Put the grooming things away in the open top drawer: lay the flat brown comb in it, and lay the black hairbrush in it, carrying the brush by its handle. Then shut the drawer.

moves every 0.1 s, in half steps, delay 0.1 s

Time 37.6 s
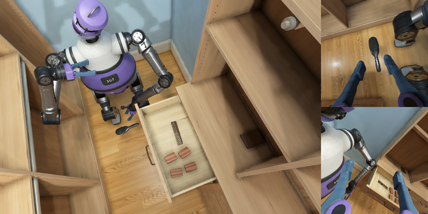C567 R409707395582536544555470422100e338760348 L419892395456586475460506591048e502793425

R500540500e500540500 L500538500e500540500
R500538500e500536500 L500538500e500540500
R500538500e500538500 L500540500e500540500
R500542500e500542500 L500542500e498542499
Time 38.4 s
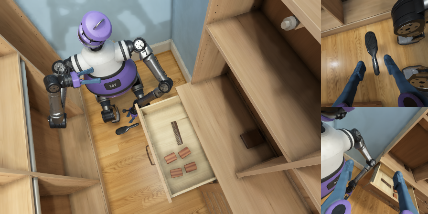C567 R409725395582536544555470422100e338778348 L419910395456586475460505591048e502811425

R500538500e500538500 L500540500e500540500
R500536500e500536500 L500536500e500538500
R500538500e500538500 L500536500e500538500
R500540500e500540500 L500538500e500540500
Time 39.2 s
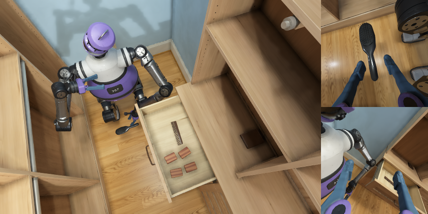C567 R409742395582536544555470422100e338796348 L419927395456586475460505591048e503829425

Le500506500
hold
hold
hold
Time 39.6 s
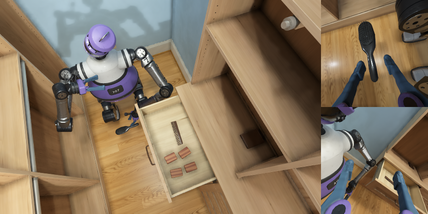C567 R409743395582536544555470422100e338796348 L419928395456586475460506591048e503830425

hold
L506514487504504501500
L511526474508506502500
L509536474508504502500
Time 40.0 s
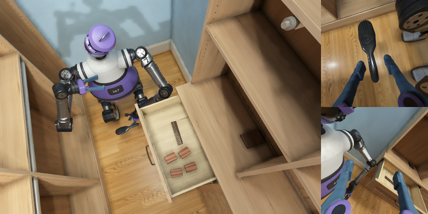C567 R409743395582536544555470422100e338796348 L420931392455587479462503592048e500827420

L506544485
L504542493
L501534498
L500526500
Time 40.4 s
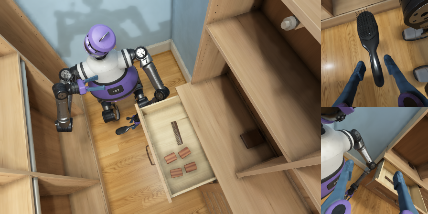C567 R409743395582536544555470422100e338796348 L421939390454587481462501593048e495829418

L500518500
hold
hold
L499502502502500501460
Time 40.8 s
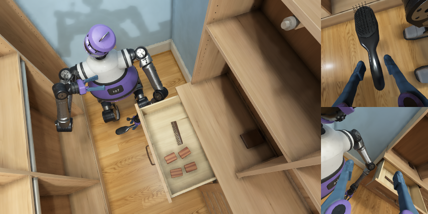C567 R409743395582536544555470422100e338796348 L421942390454587481462501593048e492831418

L500502500502500501460
L500500500500500500460
L500500500500500500473
L500498500
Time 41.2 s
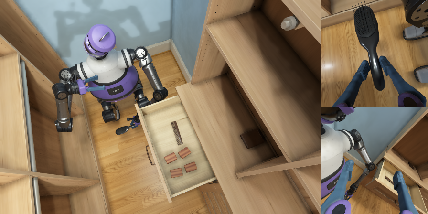C567 R409743395582536544555470422100e338796348 L421942390454587481462500593026e492831417

L500488500
L499478502
L496464507
L493454517e537490515
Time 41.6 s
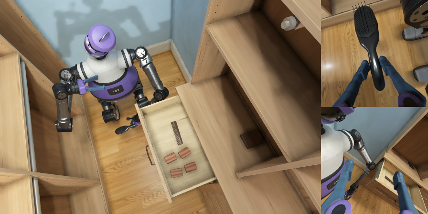C567 R409743395582536544555470422100e338796348 L421939390454587481462500593026e493829417

L491454525e538496521
L491464526e528498518
L493480517e514498510
hold
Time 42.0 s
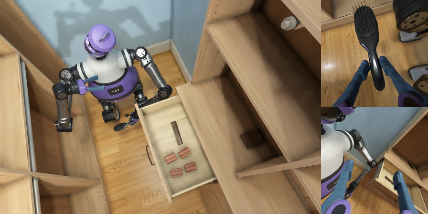C567 R409743395582536544555470422100e338796348 L419930395454587481462500593026e501827421

hold
L500500500
hold
R500496500 L500494500
R500488500e500488500 L500486500e502488501
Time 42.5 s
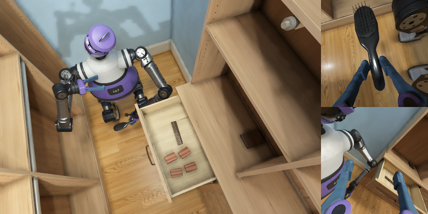C567 R409743395582536544555470422100e338796348 L419930395454587481462500593026e501827421

R500478500e500478500 L500478500e499478502
R499470502e500470500 L500470500e499470502
R500462500e500462500 L500462500e500464500
R500454500e502454499 L500454500e502456499
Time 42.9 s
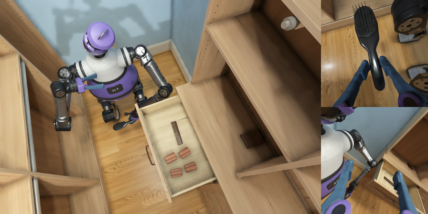C567 R409736395582536544555470422100e338789348 L419923395454587481462500593026e501820421

R500450500e502450499 L500450500e504454499
R500452500e501452498 L500452500e504456499
R500462500e500462500 L500460500e500462500
R500464500e500464500 L500464500e499462502
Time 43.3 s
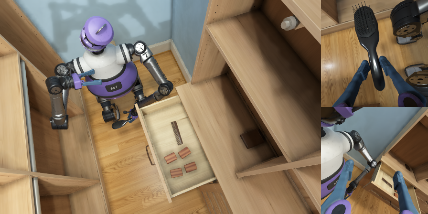C567 R409726395582536544555470422100e339779347 L419912395454587481462500593026e502811421

R500460500e500460500 L500462500e499460502
R500458500e500458500 L500458500e500458500
R500458500e500458500 L500458500e500458500
R500458500e500458500 L500456500e502458501
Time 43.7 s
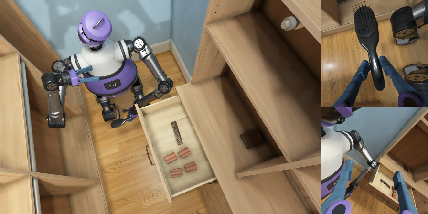C567 R409718395582536544555470422100e339772347 L419905395454587481462500593026e502804421

R500460500e500460500 L500460500e500460500
R500462500e500462500 L500462500e499462502
R500460500e500460500 L500460500e500460500
R500460500e500460500 L500460500e500460500
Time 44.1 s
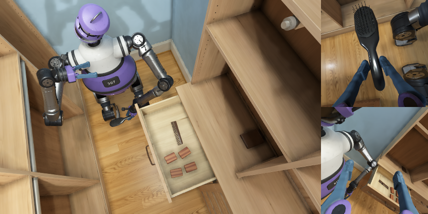C567 R409709395582536544555470422100e339763347 L419896395454587481462500593026e502795421

R500460500e500460500 L500458500e500460500
R500462500e498462499 L500460500e499462502
R500460500e498460499 L500460500e499460502
R500456500e500456500 L500458500e500458500
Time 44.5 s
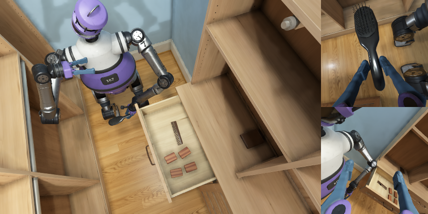C567 R409700395582536544555470422100e339754347 L419887395454587481462500593026e502786421

R500458500e500458500 L500458500e500458500
R500460500e500460500 L500458500e500458500
R500460500e500460500 L500458500e500458500
R500458500e500458500 L500458500e500460500
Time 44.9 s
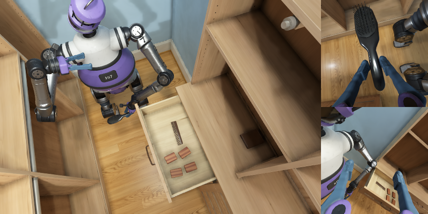C567 R409691395582536544555470422100e339745347 L419877395454587481462500593026e502777421

R500460500e500460500 L500460500e499462502
R500460500e500460500 L500460500e499460502
R500464500e499464502 L500464500e498462501
R500472500e498472501 L500470500e495466503
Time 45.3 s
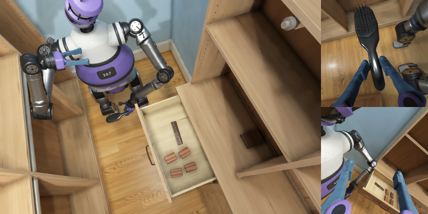C567 R409682395582536544555470422100e339736347 L419868395454587481462500593026e502768421

R500482500e498480501 L500480500e498478501
R500490500 L500490500e500490500
hold
hold
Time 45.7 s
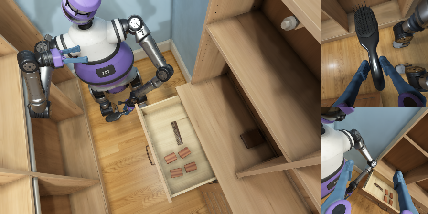C567 R409679395582536544555470422100e338732348 L419865396454587481462500593026e501763421

hold
L506476500
L510454501500496500500
L511432497500492500500
L510414494499488502500
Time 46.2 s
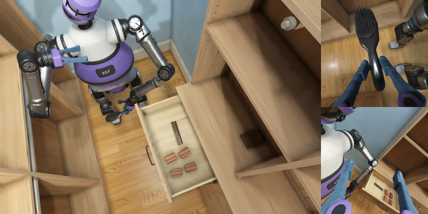C567 R409679395582536544555470422100e338732348 L420860396455587481461500592026e504760421

L509400490499484502500
L508396488500482500500e540460513
L508394486500478500500
L513394485499476502500
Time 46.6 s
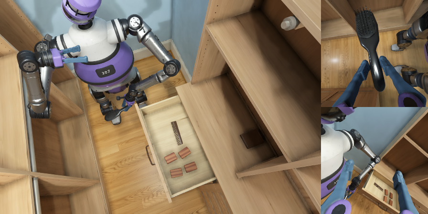C567 R409679395582536544555470422100e338732348 L423836393458587474449500586026e515749424

L515394483499474502500
L520398481500472500500
L525400476500470500500
L532400474500468500500
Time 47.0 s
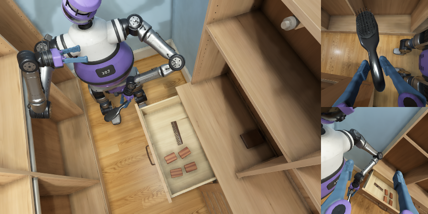C567 R409679395582536544555470422100e338732348 L426816390463587467434500575026e520741426

L539406473500466500500
L544412469499464502500
L551420466499462502500
L555430466500462500500
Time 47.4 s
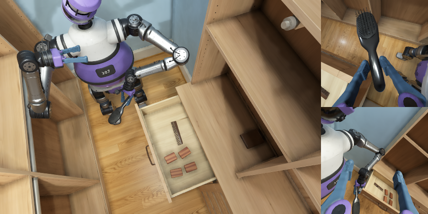C567 R409679395582536544555470422100e338732348 L435795384472586458417500556026e526730429

L559442467500464500500
L565452468500464500500
L569466469500462500500
L571478470498462499500
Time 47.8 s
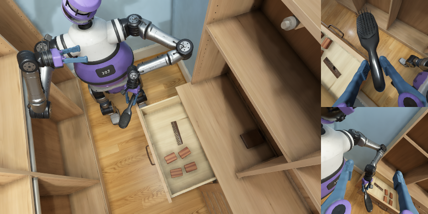C567 R409678395582536544555470422100e338732348 L450781376486586452404499527026e531722436

L578494468498464499500
L582508467500464500500
L584526465500464500500
L585542463499468498500
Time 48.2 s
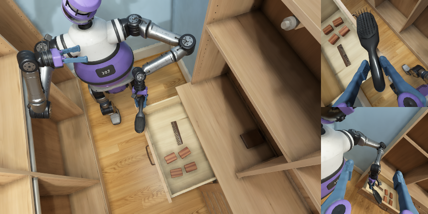C567 R409678395582536544555470422100e338731348 L467780370500587450400499499026e534722442

L581560464499472498500
L570570464500476500500
L560580465500482500500
L547586465498488499500
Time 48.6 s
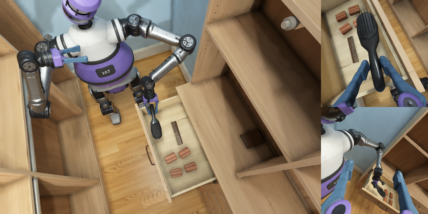C567 R409678395582536544555470422100e338731348 L485794361511587451402500478026e533728443

L533594470498494499500
L522598473498496499500
L512592478
L506584485
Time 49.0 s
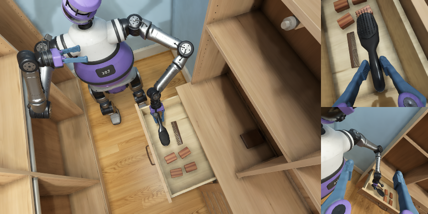C567 R409678395582536544555470422100e338731348 L492815355513587452404500473026e530738439

L500570492
L497558495500502500500
L497542497
L498528499500502500522
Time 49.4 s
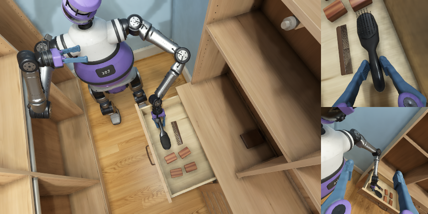C567 R409678395582536544555470422100e338731348 L492829353513587452404500473026e527743437

L498516501
L500504500500500500500
L500498500
hold
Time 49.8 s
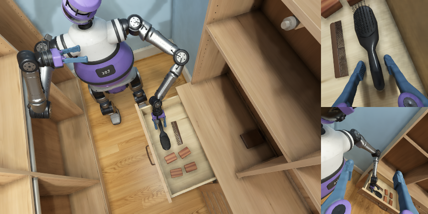C567 R409678395582536544555470422100e338731348 L492833353513586451404500474048e526745437

hold
L500480500
L499458498
L497434495500496500500
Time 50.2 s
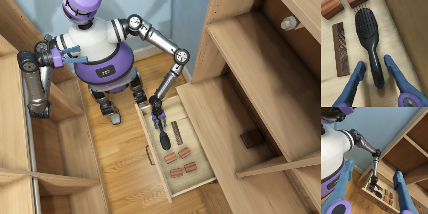C567 R409678395582536544555470422100e338731348 L492828353513586451404500474048e527743437

L495420495499494502500e515458500
L490408491499490504500
L481404484499484504495
L472410475498478506500
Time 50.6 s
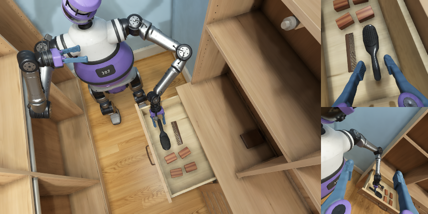C567 R409678395582536544555470422100e338731348 L490811351515586451405498468048e529736437

L461418468495472509486
L452436464493468509500
L448452463493468509491
L446468462493468510500
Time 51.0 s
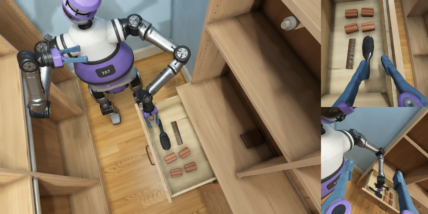C567 R409678395582536544555470422100e338731348 L480794343520585452417489446025e524732427

L446478462491466510491
L448490465492466508500
L449498467490468507493
L452508470490468507500e446514456
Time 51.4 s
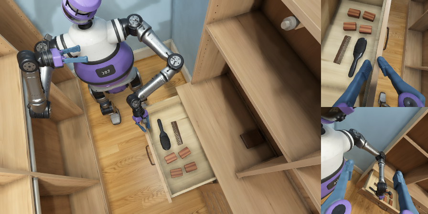C567 R409678395582536544555470422100e338731348 L470790336526584452432481429012e515734418

L458516472488468507497
L464522473488468507500
L469530477488468507500
L474536480486468504500
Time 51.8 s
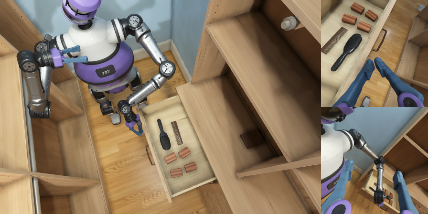C567 R409678395582536544555470422100e338731348 L460796329534581453455470416002e501740408

L481542484486468504500
L491548487486470504500
L502550492486472504500
L513546497489476503500
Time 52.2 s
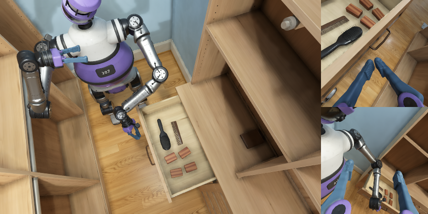C567 R409678395582536544555470422100e338731348 L458804326542578454474461411002e494746406

L522542502491482502500
L523530506494490500500
L523518508498494501500
L515508504
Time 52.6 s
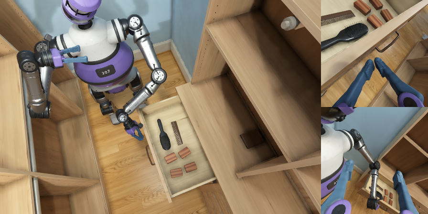C567 R409678395582536544555470422100e338731348 L462812327547576455486456411002e491752407

L506502502500500500500
hold
hold
L513500504
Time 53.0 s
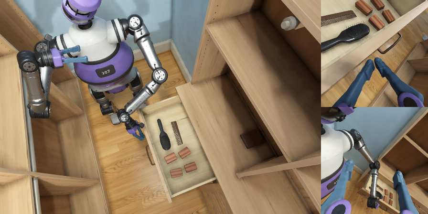C567 R409678395582536544555470422100e338731348 L464813328547576455486456411002e493752408

L526500509498498499500
L536500512498496499500
L551500516499494498500
L570500524499494496500
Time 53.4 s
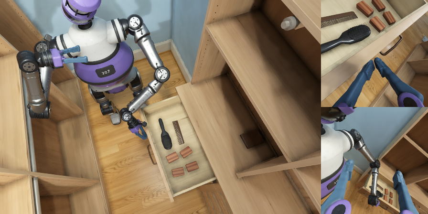C567 R409678395582536544555470422100e338731348 L470813330548575455488455412002e498752411

L585500530499494496500e557488533
L597500533497492495500e562486540
L601500534497492495500e560488546
L600500536497492495500e559488550
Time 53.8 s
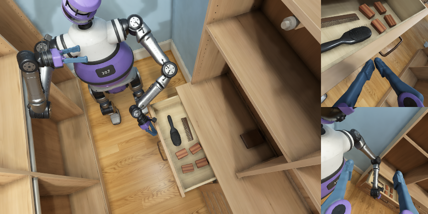C567 R409678395582536544555470422100e338731348 L486813336551573455490453412002e507750417

L602500537497492495500e554488550
L600500536497492495500e549488549
L602500537499490496500e546486550
L598502536499490496500e540486549
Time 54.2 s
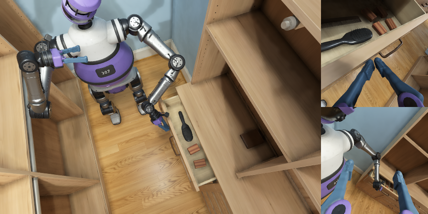C567 R409679395582536544555470422100e338731348 L507813343556571456493451413002e519748428

L596500535497492495500e537486548
L586500532497494495500
L577500530499494496500
L562502523499494498500
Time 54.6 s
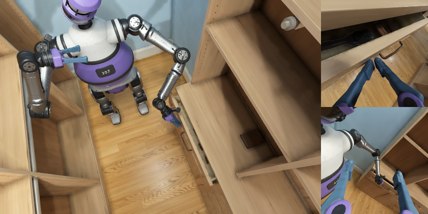C567 R409678395582536544555470422100e338732348 L528813351560568458497450414002e528744440

L551502518499494498500
L537500515
L528500510501498498500
L515500506
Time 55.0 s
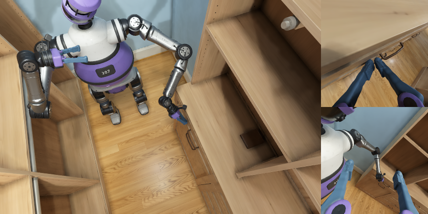C567 R409678395582536544555470422100e338731348 L536813354562567460499449414002e530744444

hold
hold
hold
L479498492
L458492486499498502540
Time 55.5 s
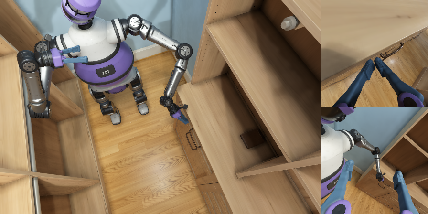C567 R409678395582536544555470422100e338731348 L537813355562567460499450414002e530743445

L439482487500496506540
L430470489501496511540e489492472
L431462493501496513540
L438458499501494513540
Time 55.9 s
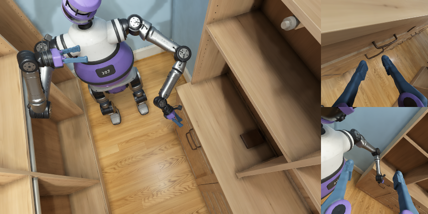C567 R409678395582536544555470422100e338731348 L523808352559571461504450414049e528743439

L449462503503494513540
L462466502503494511517
L473474501502496509500
L481482501501496504500
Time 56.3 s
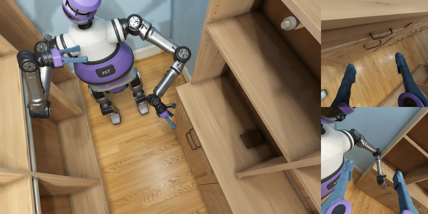C567 R409678395582536544555470422100e338731348 L512799352554576464512451414100e527741436

L491490502499498502500
hold
L500500500
hold
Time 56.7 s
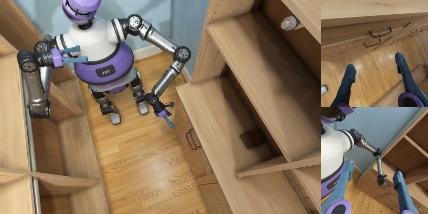C567 R409678395582536544555470422100e338731348 L511798352554577465513451414100e527741436

hold
hold
hold
hold
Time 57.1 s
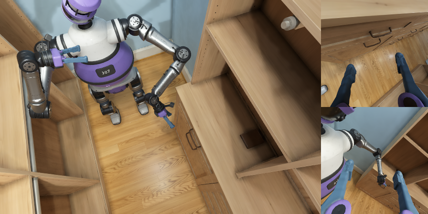C567 R409678395582536544555470422100e338731348 L511798352554577465513451414100e527741436

hold
hold
hold
hold
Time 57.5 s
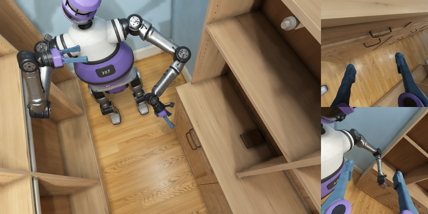C567 R409678395582536544555470422100e338731348 L511798352554577465513451414100e527741436

done
